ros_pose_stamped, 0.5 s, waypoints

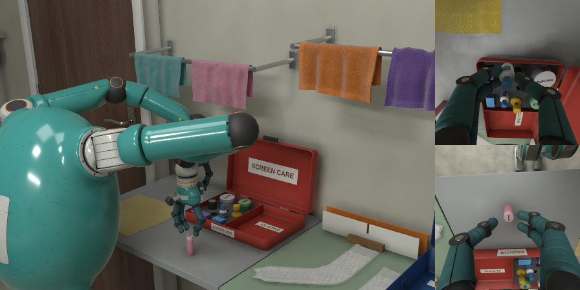R 278 -239 90, 0 0 -100, 0 100 0, 32, tips 0 -25 145, 12 24 147, -12 24 147. L 513 -61 102, 0 0 -100, 100 -1 0, 17, tips 0 19 145, 12 -16 147, -12 -15 147. Base. Camera -788 -1342 846, 70 64 -31, 67 -74 -4
right_pose: {position: {x: 0.2780, y: -0.2391, z: 0.0897}, orientation: {x: -0.001, y: 1.000, z: 0.002, w: 0.002}}
right_gripper: {position: 0.0323}
right_thumb: {thumb_x: 0.0000, thumb_y: -0.0254, thumb_z: 0.1453}
right_index: {index_x: 0.0115, index_y: 0.0240, index_z: 0.1469}
right_middle: {middle_x: -0.0115, middle_y: 0.0241, middle_z: 0.1466}
left_pose: {position: {x: 0.5130, y: -0.0615, z: 0.1023}, orientation: {x: -0.711, y: -0.703, z: 0.001, w: 0.000}}
left_gripper: {position: 0.0171}
left_thumb: {thumb_x: 0.0000, thumb_y: 0.0187, thumb_z: 0.1453}
left_index: {index_x: 0.0115, index_y: -0.0162, index_z: 0.1470}
left_middle: {middle_x: -0.0115, middle_y: -0.0146, middle_z: 0.1468}
base: {forward: 0.0000, left: 0.0000, turn_left: 0.000}

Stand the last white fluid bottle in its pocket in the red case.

right_pose: {position: {x: 0.2787, y: -0.2392, z: 0.0899}, orientation: {x: 0.002, y: 1.000, z: 0.002, w: 0.000}}
right_gripper: {position: 0.0325}
right_thumb: {thumb_x: 0.0000, thumb_y: -0.0246, thumb_z: 0.1453}
right_index: {index_x: 0.0115, index_y: 0.0241, index_z: 0.1468}
right_middle: {middle_x: -0.0115, middle_y: 0.0242, middle_z: 0.1465}
left_pose: {position: {x: 0.5085, y: -0.1261, z: 0.0753}, orientation: {x: -0.708, y: -0.706, z: -0.002, w: -0.003}}
left_gripper: {position: 0.0029}
left_thumb: {thumb_x: 0.0000, thumb_y: 0.0098, thumb_z: 0.1424}
left_index: {index_x: 0.0115, index_y: -0.0083, index_z: 0.1443}
left_middle: {middle_x: -0.0115, middle_y: -0.0087, middle_z: 0.1448}
base: {forward: 0.0001, left: 0.0001, turn_left: 0.000}
